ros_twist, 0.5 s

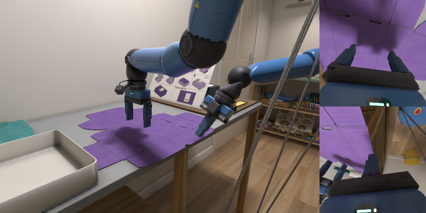R 289 31 37, 32 45 -83, -93 0 -36, 0. L 504 126 51, 0 0 -100, 100 0 0, 94. Base. Camera -54 569 311, 68 -68 -28, -71 -71 0

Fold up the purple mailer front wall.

right_twist: {linear: {x: -0.022, y: 0.018, z: -0.035}, angular: {x: 0.06, y: -0.02, z: 0.04}}
right_gripper: {position: 0.000}
left_twist: {linear: {x: 0.000, y: 0.000, z: 0.000}, angular: {x: 0.00, y: 0.00, z: 0.00}}
left_gripper: {position: 0.094}
cmd_vel: {linear: {x: 0.000, y: 0.000}, angular: {z: 0.000}}
